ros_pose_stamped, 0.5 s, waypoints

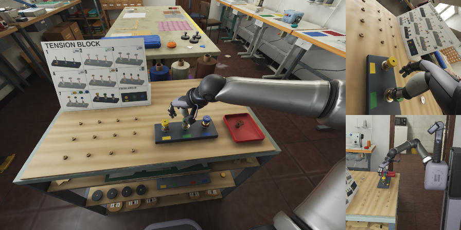R 461 -73 94, 0 -1 -100, 76 65 -1, 42, tips 14 10 105, 20 65 105, 5 64 106, -8 34 55. Base. Head -7 47. Camera 129 -11 472, 68 -8 -73, -12 -99 0
pose: {position: {x: 0.4605, y: -0.0731, z: 0.0941}, orientation: {x: 0.420, y: 0.908, z: -0.003, w: 0.001}}
gripper: {position: 0.0420}
thumb: {thumb_x: 0.0139, thumb_y: 0.0100, thumb_z: 0.1050}
index: {index_x: 0.0205, index_y: 0.0648, index_z: 0.1052}
middle: {middle_x: 0.0052, middle_y: 0.0644, middle_z: 0.1055}
ring: {ring_x: -0.0082, ring_y: 0.0337, ring_z: 0.0554}
base: {forward: 0.0000, left: 0.0000, turn_left: 0.000}
head: {pan: -0.119, tilt: 0.819}

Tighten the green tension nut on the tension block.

pose: {position: {x: 0.4826, y: -0.0958, z: 0.0932}, orientation: {x: 0.419, y: 0.908, z: -0.001, w: 0.002}}
gripper: {position: 0.0356}
thumb: {thumb_x: 0.0097, thumb_y: 0.0171, thumb_z: 0.1037}
index: {index_x: 0.0204, index_y: 0.0649, index_z: 0.1051}
middle: {middle_x: 0.0051, middle_y: 0.0644, middle_z: 0.1055}
ring: {ring_x: -0.0083, ring_y: 0.0338, ring_z: 0.0550}
base: {forward: -0.0001, left: 0.0001, turn_left: 0.000}
